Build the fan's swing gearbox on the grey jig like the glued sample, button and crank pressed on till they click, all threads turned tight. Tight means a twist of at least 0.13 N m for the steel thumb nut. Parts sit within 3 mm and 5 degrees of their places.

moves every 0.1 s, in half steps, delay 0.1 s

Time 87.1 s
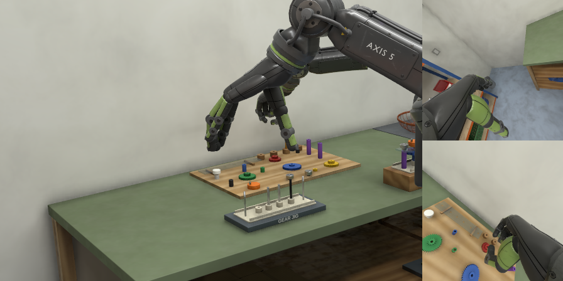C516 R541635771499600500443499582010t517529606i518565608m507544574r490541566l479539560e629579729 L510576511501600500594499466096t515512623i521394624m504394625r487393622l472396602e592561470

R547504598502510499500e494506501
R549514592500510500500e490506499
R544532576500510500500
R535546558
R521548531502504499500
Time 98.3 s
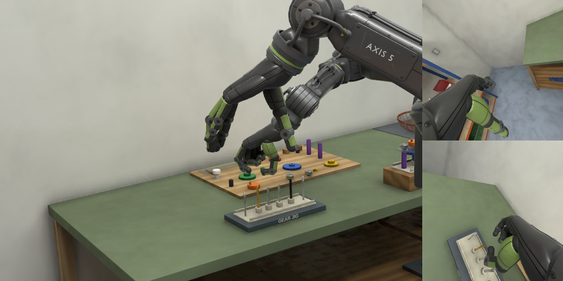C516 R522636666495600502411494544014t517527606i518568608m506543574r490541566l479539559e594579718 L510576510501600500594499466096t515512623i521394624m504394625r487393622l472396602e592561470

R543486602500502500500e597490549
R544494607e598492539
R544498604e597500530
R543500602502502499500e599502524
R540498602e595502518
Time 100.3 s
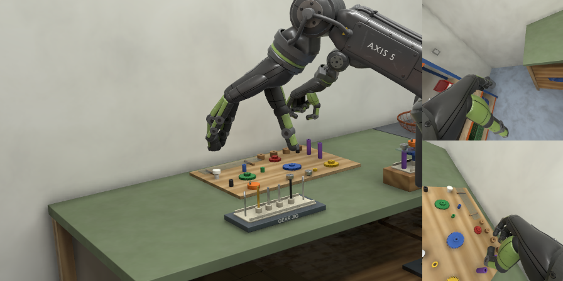C516 R566635776496600502413495550014t517527606i518568608m506543574r490540566l478539559e653580727 L511575511501600500594499466096t515512623i521394624m504394625r487393622l472396602e592561470

R528558570
R520566549e471506506
R510558524e475502506
R502540508501502502500e483504503
R502522499e494506501
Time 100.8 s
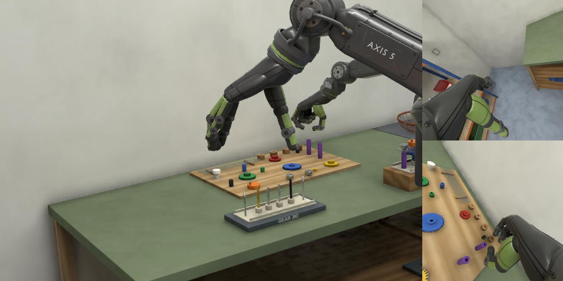C516 R571650790496600502413495550014t517527606i518568608m506543574r490540566l478539559e646582728 L511575511501600500594499466096t515512623i521394624m504394625r487393622l472396602e592561470

Re498502501
hold
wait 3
R499498498
R498498497
hold
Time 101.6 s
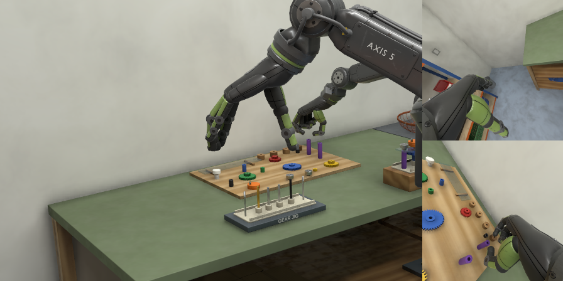C516 R572652790495600502414495550014t517527606i518568608m506543574r490540566l478539559e646582728 L511575511501600500594499466096t515512623i521394624m504394625r487393622l472396602e592561470

hold
hold
R499508498
R499518498502500499500
R501526497
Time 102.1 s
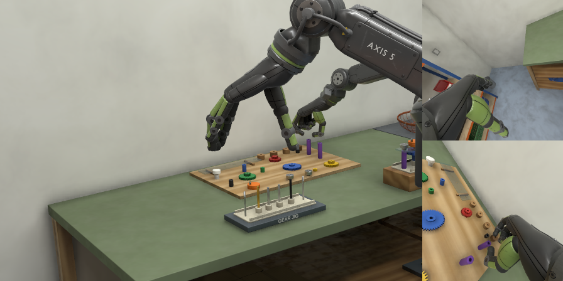C516 R571655790496600503414495550014t517527606i518568608m506543574r490540566l478539559e645582729 L511575511501600500594499466096t515512623i521394624m504394625r487393622l472396602e592561470

R501526497
R500522500
R500514500
hold
hold
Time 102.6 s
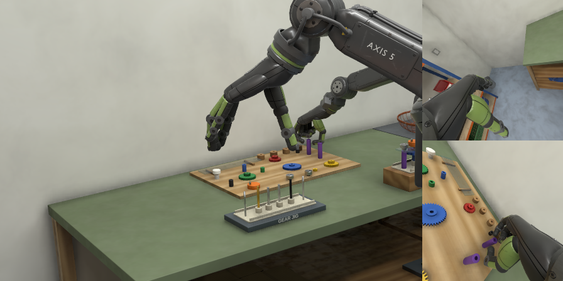C516 R571659790496600503414495550014t517527606i518568608m506543574r490540566l478539559e643584729 L511575511501600500594499466096t515512623i521394624m504394625r487393622l472396602e592561470

R501498497
hold
Rt500505500i500495500
R500498500
Ri500495500
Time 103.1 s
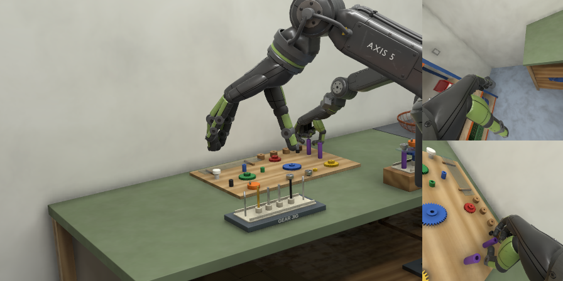C516 R571659790496600503414495550009t517530606i518564608m506543574r490540566l478539559e643584729 L511575511501600500594499466096t515512623i521394624m504394625r487393622l472396602e592561470

Ri501495500
Ri501495500
Rt501501500i501495500
Rt500503500i500495500
Rt500504500i500495500
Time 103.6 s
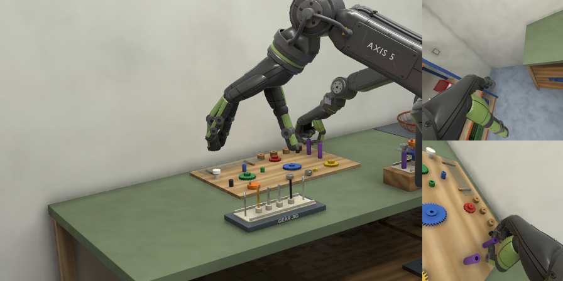C516 R571659790496600503414495550003t517532607i518558609m506543574r490540566l478539559e643584729 L511575511501600500594499466096t515512623i521394624m504394625r487393622l472396602e592561470

Rt500500499i500498498
Rt501503498i501497497m500500497r500501498l501501498
R502496499i501497497r500500497
R502482499t501505498i501496498m500500497l501501497
R499466498t500503499m500500497r500500497
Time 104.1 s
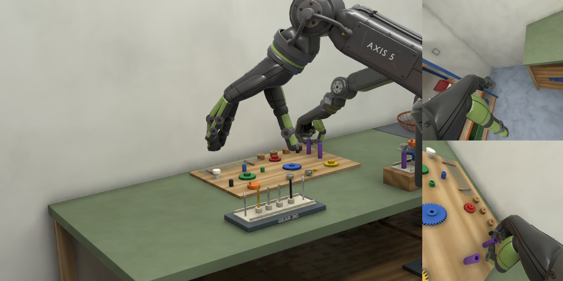C516 R571658790496600503414495550002t518533606i519557608m506543571r490540564l479540557e644584729 L511575511501600500594499466096t515512623i521394624m504394625r487393622l472396602e592561470

R496442493m500500497r500500497l500500498
R494426483m500500497l500500498
R487416463m500500497r500500497l500500498
R479416445
R469424430m500500497r500501498l500501498
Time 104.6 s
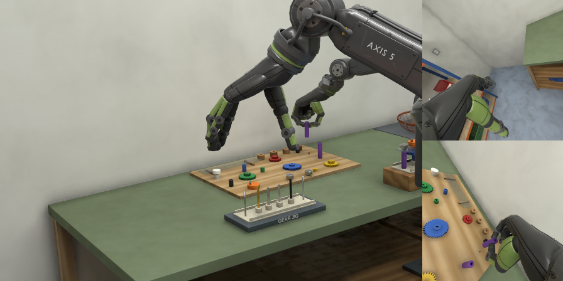C516 R568640783496600503414495550002t518534606i519557608m506544567r490540560l479540554e652580727 L511575511501600500594499466096t515512623i521394624m504394625r487393622l472396602e592561470

R465438418
R461452412
R459464408497498499500t500503498m500501499r500501499
R458476406
R457486402
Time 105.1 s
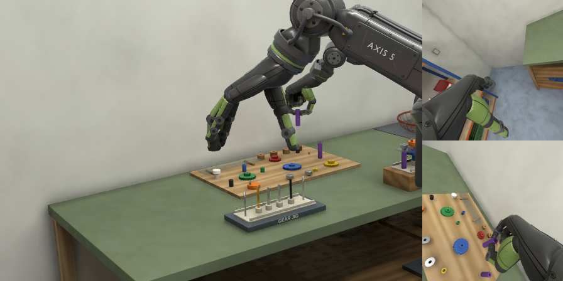C516 R558628759496600503413495550002t518534606i519557608m506544564r490541558l478541553e654579727 L511575511501600500594499466096t515512623i521394624m504394625r487393622l472396602e592561470

R456492400
R456496400
R455498403
R455500403500498500500e454490505
R456500400e447484504
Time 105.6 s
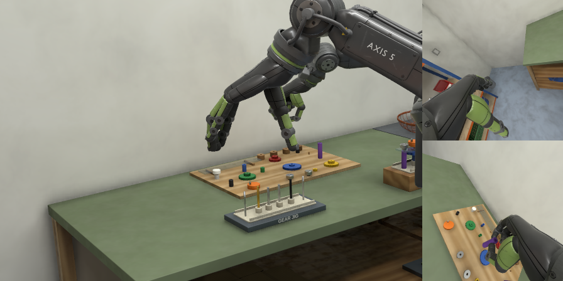C516 R546627732496600503413495549002t518534606i519557608m506544564r490542558l478541553e645578729 L511576511501600500594499466096t515512623i521394624m504394625r487393622l472396602e592561470

R456498400e438488505
R457500402
R457500402
R457500402497498499500
R457498402e413490487
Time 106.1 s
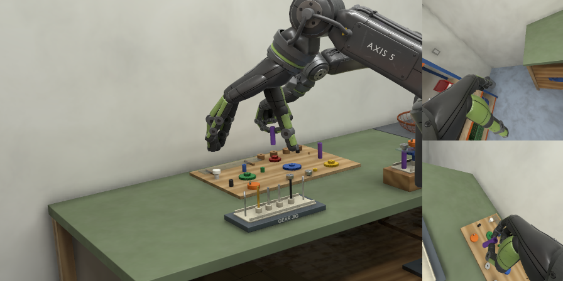C516 R534627706496600502413496549002t518534606i519557608m506544564r490542558l478541553e625576728 L511576511501600500594499466096t515512623i521394624m504394625r487393622l472396602e592561470

R457498402e410490482
R459498401e405492474
R460498403e405494466
R458498404e404490457
R457498402
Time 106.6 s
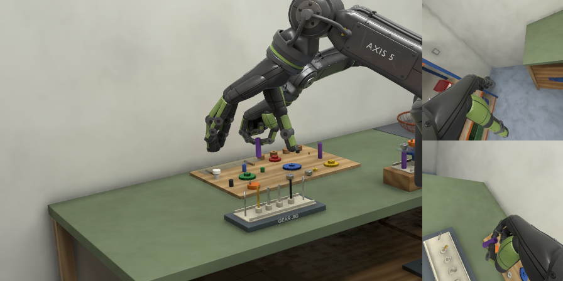C516 R522627679497600502413496548002t518534606i519557608m506544564r490542558l478541553e599573720 L510576511501600500594499466096t515512623i521394624m504394625r487393622l472396602e592561470

R459500405
R465512416498498501500
R473524432
R485532460e461512467
R496532486
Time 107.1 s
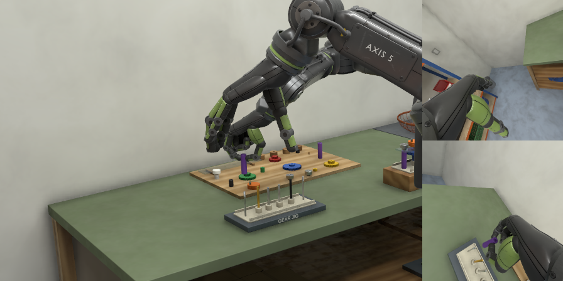C516 R512632659497600502412496548002t518534606i519557608m506544564r490542558l478541553e582575708 L510576510501600500594499466096t515512623i521394624m504394625r487393622l472396602e592561470

R502518499
R504506502
hold
hold
hold
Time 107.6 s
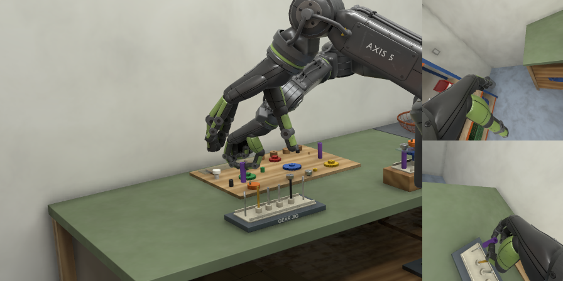C516 R512635659496600502412496548002t518534606i519557608m506544564r490542558l478541553e581576708 L510576510501600500594499466096t515512623i521394624m504394625r487393622l472396602e592561470

hold
hold
R505496504
hold
hold
hold
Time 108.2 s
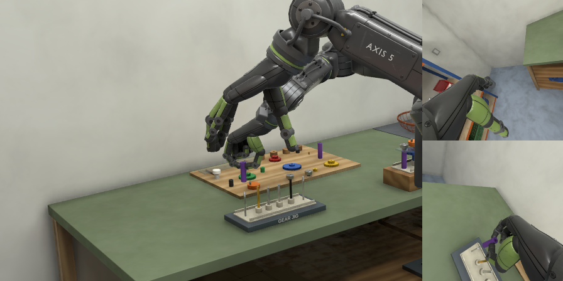C516 R513634659496600501412496548002t518534606i519557608m506544564r490542558l478541553e582576708 L510576511501600500594499466096t515512623i521394624m504394625r487393622l472396602e592561470

R501510502
R502520503
R504526502
R504526502
R503522501
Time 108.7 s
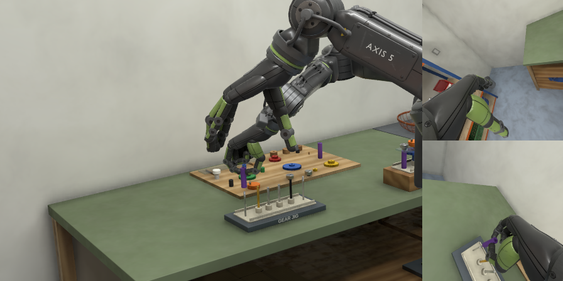C516 R513640659496600501412496548002t518534606i519557608m506544564r490542558l478541553e581579708 L510576511501600500594499466096t515512623i521394624m504394625r487393622l472396602e592561470

R503516501
R503508501
hold
hold
hold
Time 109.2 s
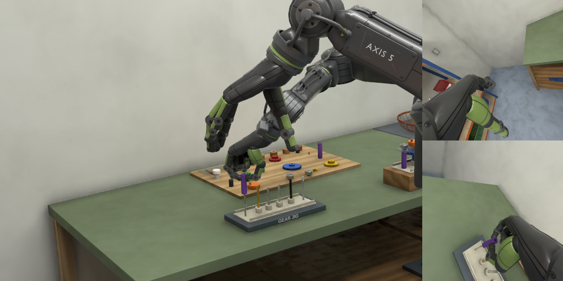C516 R513642659496600502412496548002t518534606i519557608m506544564r490542558l478541553e581581708 L510576510501600500594499466096t515512623i521394624m504394625r487393622l472396602e592561470

R501512502
R501526502
R503538501
R503544501e493516492
R502544503e494518494 Le502500499
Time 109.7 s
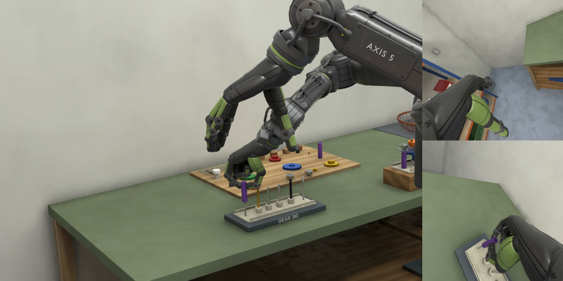C516 R513650659497600501412496548002t518534606i519557608m506544564r490542558l478541553e581585707 L510576510501600500594499466096t515512623i521394624m504394625r487393622l472396602e592562470

R502536503
R502528503
R502522503
hold
R502502503
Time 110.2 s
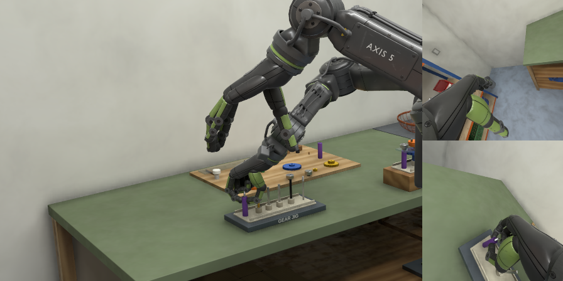C516 R513657659496600502412496548002t518534606i519557608m506544564r490542558l478541553e580589706 L510576510501600500594499466096t515512623i521394624m504394625r487393622l472396602e592561470

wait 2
Rt500502499i500498499
R502498503t500500501i500499500
Rt500498500i500502500
Rt500495501i500504500
Rt499492499i499510499m500499502r500500502l500500502
Rt499492500i499509500m500499506r500500503l501498503
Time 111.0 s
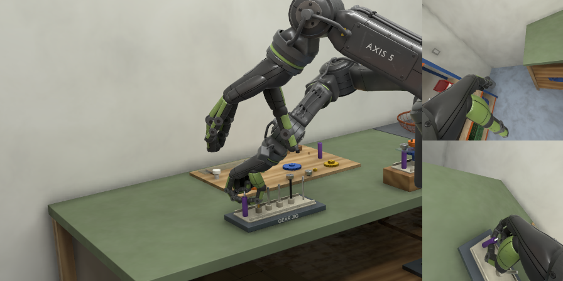C516 R513657659496600502412496548009t518529607i519562608m506544565r490542558l478541553e581589707 L510576511501600500594499466096t515512623i521394624m504394625r487393622l472396602e592561470

R502498499t500497500i499506500m500500506r500500504
Rt500501500i499501500m500500506r500500504l500498503
Rm500500505l500499502
hold
R503486501r500500502l501500502
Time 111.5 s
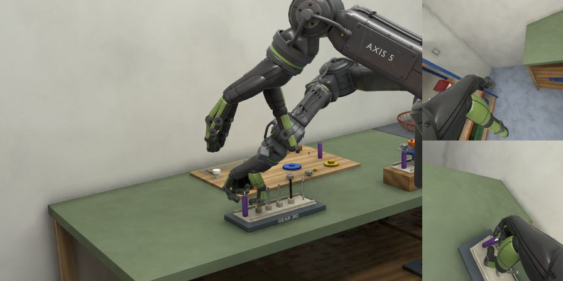C516 R513657659496600502412496548013t517527606i517567607m506543573r490541563l479538557e580589707 L510576510501600500594499466096t515512623i521394624m504394625r487393622l472396602e592561470

R503466501
R503440501
R504418502r500499501l500501501e500452504
R508408509e507446512
R514410524502496499500e526450524
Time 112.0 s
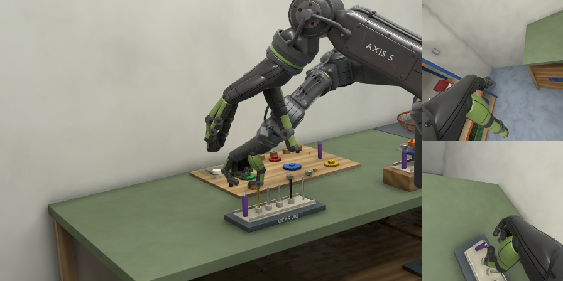C516 R513638660496600502412496547013t517527606i517567607m506543574r490541566l479539559e582580709 L510576510501600500594499466096t515512623i521394624m504394625r487393622l472396602e592561470

R527432549502494499500e550462540
R544464576500490500500e578482556 Le502502499
R553488592500488500500e599500564
R554496598500486500500e606498555
R553502596500486500500
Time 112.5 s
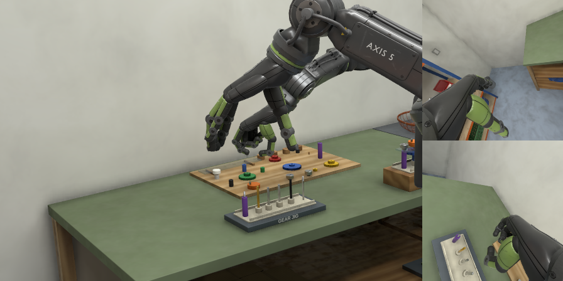C516 R524632679496600502408496539013t517527606i517567607m506543574r490540566l479539559e603575722 L511576511501600500594499466096t515512623i521394624m504394625r487393622l472396602e592561470

R552498595500488500500
R554498593500488500500
R555498595500488500500
R554498598500486500500
R553500596500486500500
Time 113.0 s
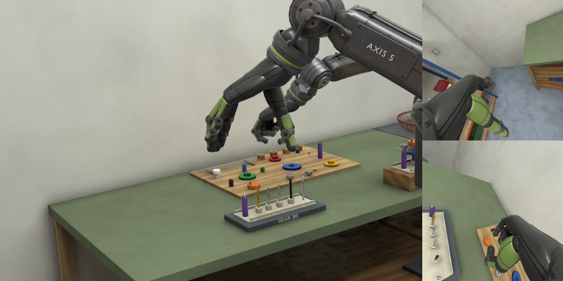C516 R538631705496600501404496528013t517527606i517567607m506543574r490540566l479539559e633577729 L511576510501600500594499466096t515512623i521394624m504394625r487393622l472396602e592561470

R553500596500486500500
R553498596500488500500
R552498595501488502500
R552500595503486501500
R553500596502486499500
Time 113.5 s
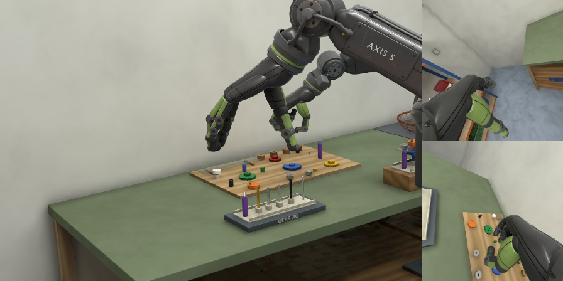C516 R552632730495600501401495516013t517527606i517567607m506543574r490540566l479539559e654579727 L511576511501600500594499466096t515512623i521394624m504394625r487393622l472396602e592561470

R552498595502486499500
R552498595500486500500
R552500595500486500500
R551504593502486499500
R551510593502486499500
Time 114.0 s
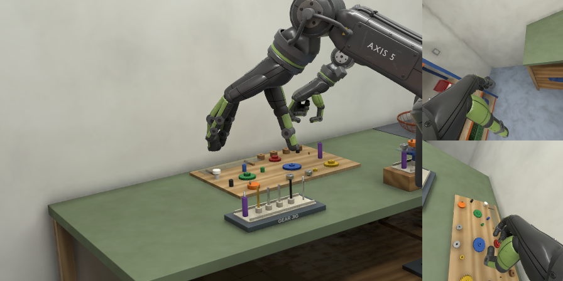C516 R568632759495600500400495502013t517527606i517567607m506543574r490540566l479539559e659579725 L511575511501600500594499466096t515512623i521394624m504394625r487393622l472396602e592561470

R549524589500486500500
R545542583500488500500
R537556569502490499500
R527566552503492501500e461504509
R516562530e467506508
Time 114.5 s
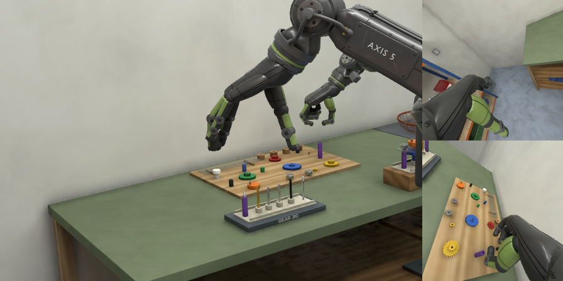C516 R577644776495600499400495493013t517527606i517567607m506543574r490540566l479539559e651581727 L511575511501600500594499466096t515512623i521394624m504394625r487393622l472396602e592561470

R507550512e478508506
R503532501e489508504
R502512499e495504503
Re499498503
R499496498
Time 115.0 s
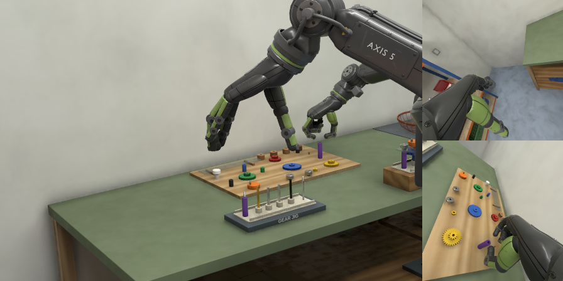C516 R578652778494600500400494493013t517527606i517567607m506543574r490540566l479539559e648582728 L511575511501600500594499466096t515512623i521394624m504394625r487393622l472396602e592561470

hold
hold
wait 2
R498498497
hold
hold
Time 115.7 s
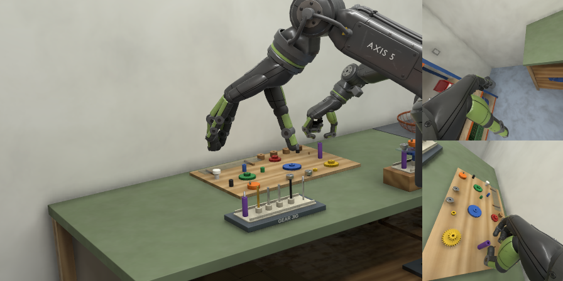C516 R578652778494600500400494493013t517527606i517567607m506543574r490540566l479539559e648581728 L511575511501600500594499466096t515512623i521394624m504394625r487393622l472396602e592561470

hold
R500508500
R499520498
R499528498499500498500
R500526500
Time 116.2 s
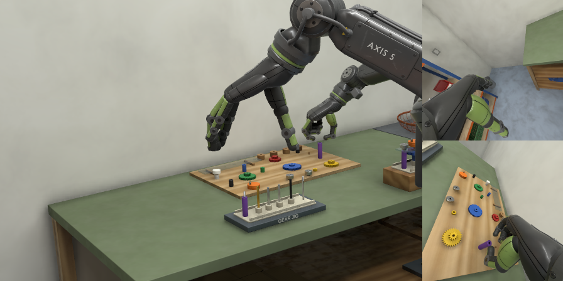C516 R578655778495600499400495493013t517527606i517567607m506543574r490540566l479539559e646582728 L511575511501600500594499466096t515512623i521394624m504394625r487393622l472396602e592561470

R500522500
R499514498
R502506499
R502500499
hold
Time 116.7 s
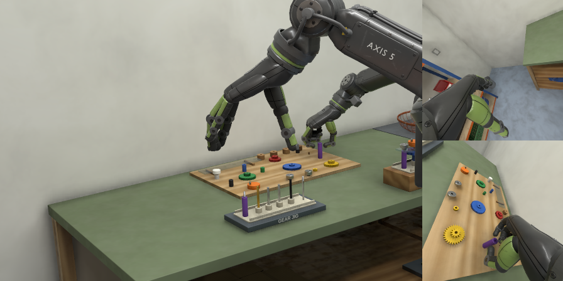C516 R578659778495600499400495493013t517527606i517567607m506543574r490540566l479539559e645584728 L511575511501600500594499466096t515512623i521394624m504394625r487393622l472396602e592561470

hold
Rt500505500i500495500
hold
hold
Ri500495500
Rt500501500i500495500
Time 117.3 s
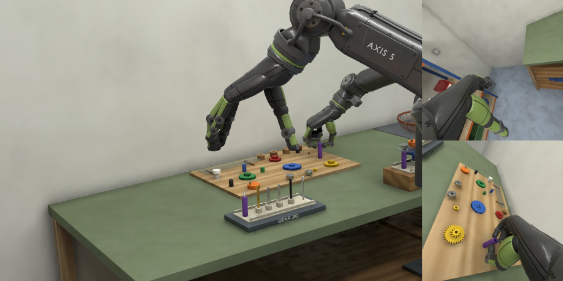C516 R578659778495600499400495493005t517532606i518562608m506543574r490540566l479539559e645584728 L511575511501600500594499466096t515512623i521394624m504394625r487393622l472396602e592561470

Rt500497500i501495500
Rt500496500i501495500
Ri501495500
Ri500495500
Ri500495500
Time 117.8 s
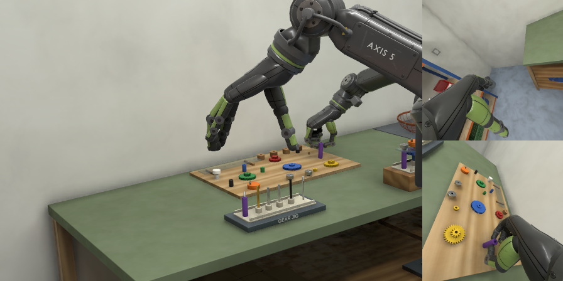C516 R578659778495600499400495493005t517528606i519555608m506543574r490540566l479539559e645584728 L511575511501600500594499466096t515512623i521394624m504394625r487393622l472396602e592561470

Rt500502500i500499499
Rt501505499i501498498m500500497r500500497l500500498
R500490500
R500474500t501505498i501496497m500500497l501500497
R497450495t500503498i501494497m500500497r500500497
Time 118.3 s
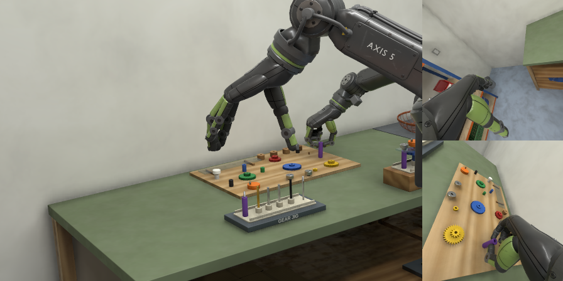C516 R578657778495600499400495493002t518532606i519556608m506543571r490540563l479539557e646583728 L511575511501600500594499466096t515512623i521394624m504394625r487393622l472396602e592561470

R492428486t499502499i500495498m500500497l501500498
R478416471m500500497r500500497l500500498
R464414452
R452422436i501494497m500500497r499501497l500500498
R447436424
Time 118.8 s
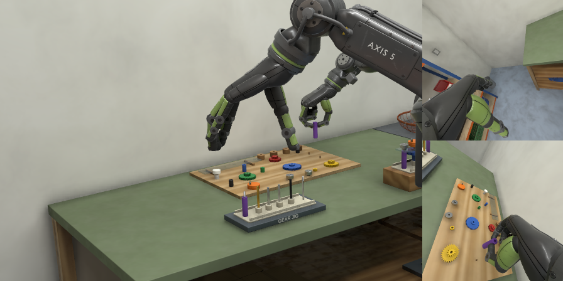C516 R569635766495600500400495493002t518532607i518556609m507544567r490541559l479539554e653579727 L511575511501600500594499466096t515512623i521394624m504394625r487393622l472396602e592561470

R447450415
R447460408m500501498r500501499l500501499
R450470402500498500500
R452482398
R458490395
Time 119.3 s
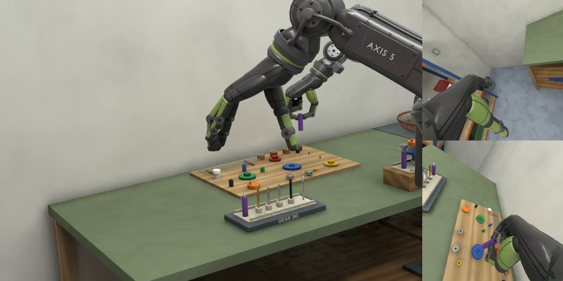C516 R556628743495600500400495492003t518532607i518556609m507544564r490542558l479540553e654578727 L511575511501600500594499466096t515512623i521394624m504394625r487393622l472396602e592561470

R465496392
R472498391
R476498391
R482498389e477490505 Le500500500
R490500387497500499500e474488504
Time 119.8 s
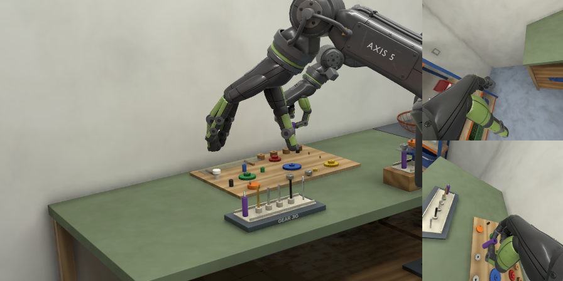C516 R548627711495600500400495492003t518532607i518556609m507545564r490542558l479540553e649578728 L511575511501600500594499466096t515512623i521394624m504394625r487393622l472396602e592561470

R498498389e472488503
R506500389
R511506395
R514518407498498501500
R514528433
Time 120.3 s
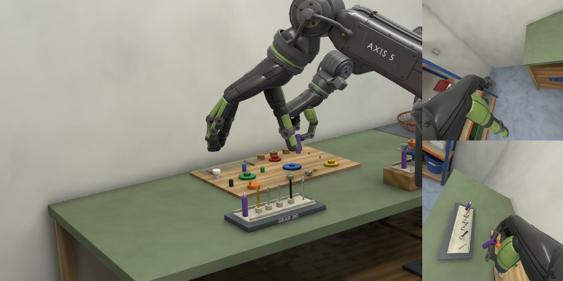C516 R550630683495600499401495491003t518532607i518556609m507545564r490542558l479540553e641576729 L511576510501600500594499466096t515512623i521394624m504394625r487393622l472396602e592561470

R508536467
R504530491
R503514501
hold
R501500502
